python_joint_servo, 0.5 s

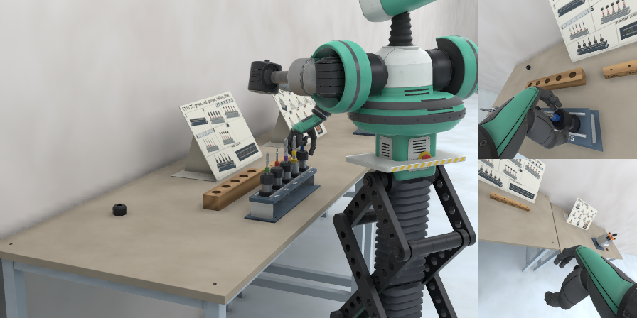R joints 129 118 -114 129 78 -70 9, 356 -421 1061, 0 1 -100, 100 9 0, 58, tips 15 10 124, 24 83 125, 6 83 125, -10 40 66, -22 40 59. L joints 88 14 -104 95 67 -108 151, 439 47 932, 0 -1 -100, -35 -94 1, 48, tips 15 -15 124, 24 -78 126, 7 -78 126, -10 -40 66, -21 -39 59. Torso joints 321. Base. Camera -1479 1286 1473, 86 -45 -24, -46 -89 0
right.servo_j([2.256, 2.060, -1.996, 2.252, 1.354, -1.223, 0.149])
right.gripper.move(0.058)
right.move_thumb(0.015, 0.010, 0.124)
right.move_index(0.024, 0.083, 0.125)
right.move_middle(0.006, 0.083, 0.125)
right.move_ring(-0.010, 0.040, 0.066)
right.move_little(-0.022, 0.040, 0.059)
left.servo_j([1.542, 0.250, -1.810, 1.650, 1.163, -1.877, 2.630])
left.gripper.move(0.048)
left.move_thumb(0.015, -0.015, 0.124)
left.move_index(0.024, -0.078, 0.126)
left.move_middle(0.007, -0.078, 0.126)
left.move_ring(-0.010, -0.040, 0.066)
left.move_little(-0.021, -0.039, 0.059)
torso.move(0.321)
base.move(0.000, 0.000, 0.000)

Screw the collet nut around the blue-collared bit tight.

right.servo_j([2.255, 2.061, -1.997, 2.254, 1.352, -1.222, 0.150])
right.move_little(-0.021, 0.040, 0.059)
left.servo_j([1.589, 0.239, -1.868, 1.653, 1.210, -1.828, 2.641])
left.gripper.move(0.033)
left.move_thumb(0.015, -0.020, 0.124)
left.move_index(0.024, -0.067, 0.126)
left.move_middle(0.007, -0.068, 0.126)
left.move_ring(-0.010, -0.041, 0.065)
